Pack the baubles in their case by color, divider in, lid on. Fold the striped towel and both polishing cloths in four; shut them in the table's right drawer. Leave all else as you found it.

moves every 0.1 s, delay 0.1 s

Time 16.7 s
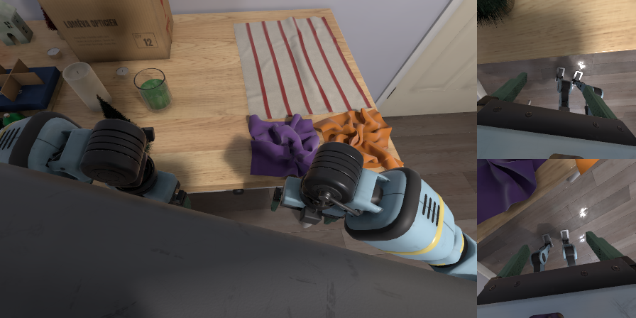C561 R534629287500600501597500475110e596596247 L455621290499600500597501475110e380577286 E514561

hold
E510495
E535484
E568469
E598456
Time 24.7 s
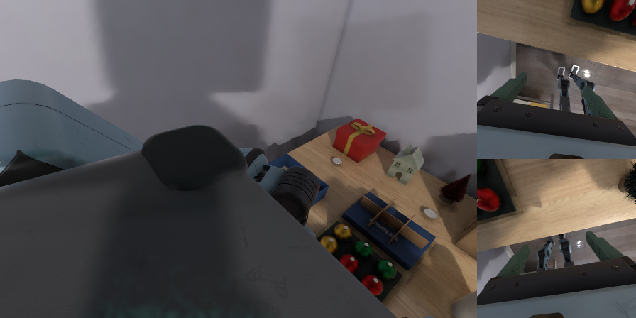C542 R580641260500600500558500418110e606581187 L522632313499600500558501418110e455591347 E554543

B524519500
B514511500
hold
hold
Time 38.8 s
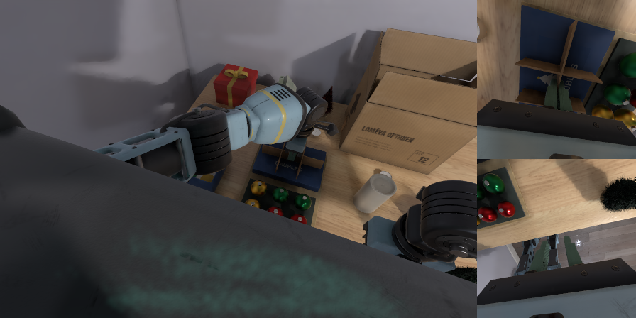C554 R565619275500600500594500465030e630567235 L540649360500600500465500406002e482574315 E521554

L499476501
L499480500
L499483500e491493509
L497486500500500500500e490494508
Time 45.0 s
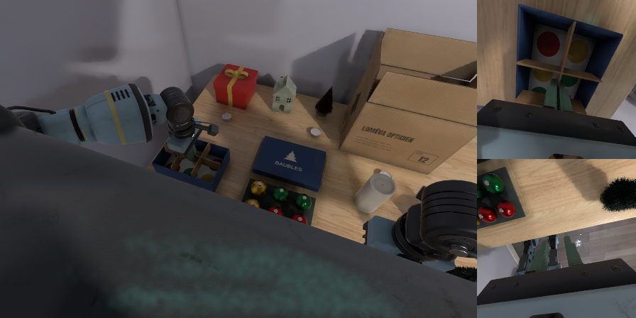C554 R565619276500600500594500465030e630566235 L461650358503600499464500407002e399577316 E521554

L500509500
L500508500500500498500
L500507499
L500507500
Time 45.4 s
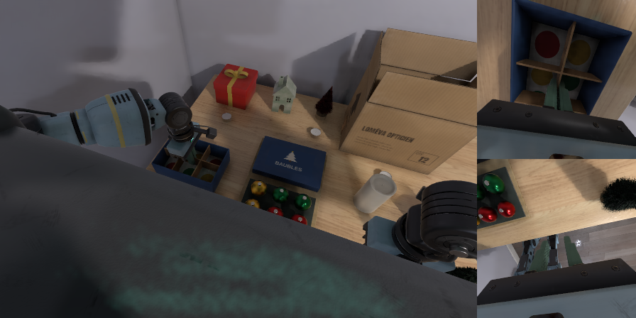C554 R565619275500600500594500465030e630566235 L461654358506600498464500407002e398577315 E521554

L500507500
L500506500
L500506500
L500506500
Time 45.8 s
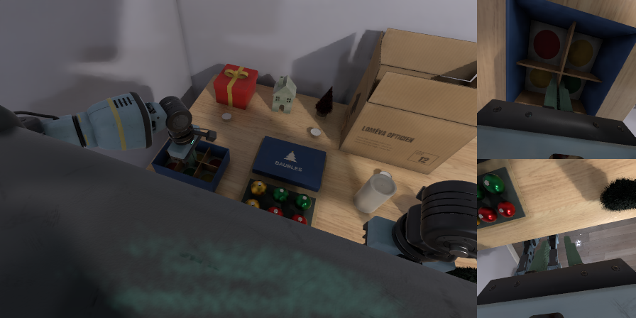C554 R565619275500600500594500465030e630566235 L461656358506600498464500407002e399579315 E521554

hold
hold
L499501500500500501518
hold
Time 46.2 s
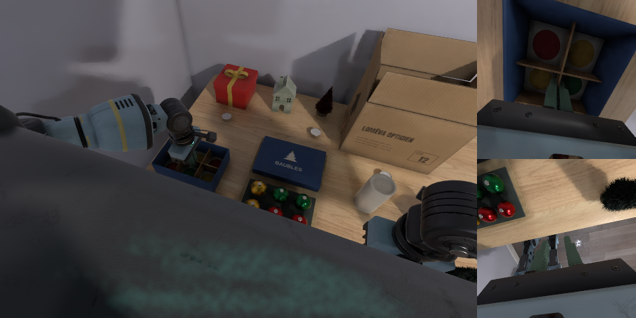C554 R565619275500600500594500465030e630567235 L461657358507600498464500407003e400579315 E521554

hold
hold
hold
hold
L500493500
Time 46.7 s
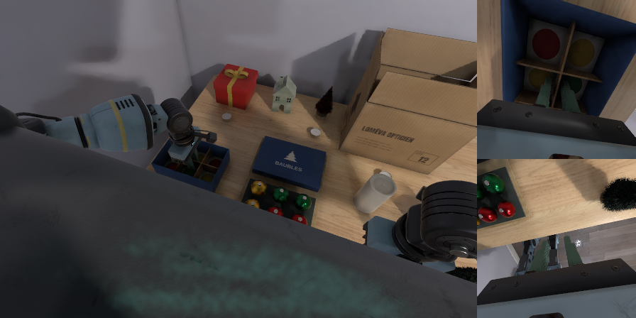C554 R565619275500600500594500465030e630566235 L461658358506600498464500407020e400579315 E521554

L500485500
L500480500
L500479500500499500507
L502477499500494501500
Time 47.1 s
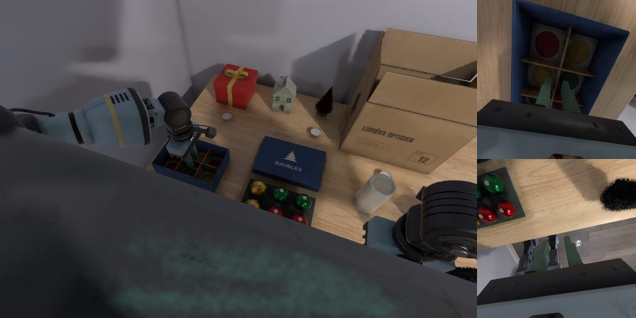C554 R565619275500600500594500465030e630566235 L461650358506600498464500407021e398576315 E521554

L504477497501489503514
L508475494501487504500
L511475493500487504500
L508484495500492503500
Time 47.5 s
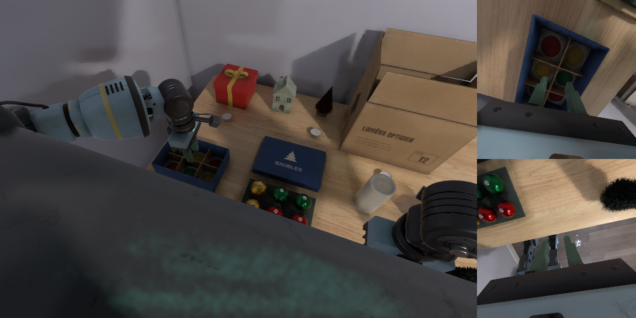C554 R565619275500600500594500465030e630566235 L464639356501600500482500402035e398574317 E521554

hold
L500500500500499500500
hold
hold
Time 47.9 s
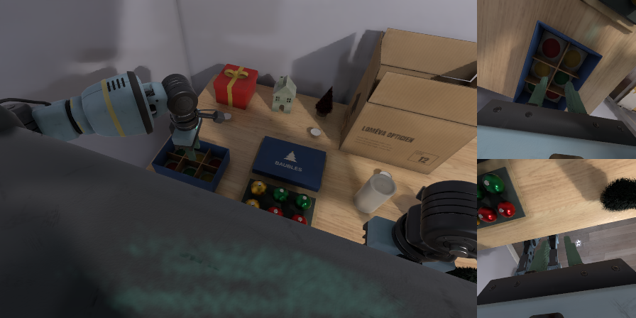C554 R565619275500600500594500465030e630566235 L464638355500600500485500401035e399573317 E521554

hold
Le501506498
Le503513494
Le504518492
Le505519491
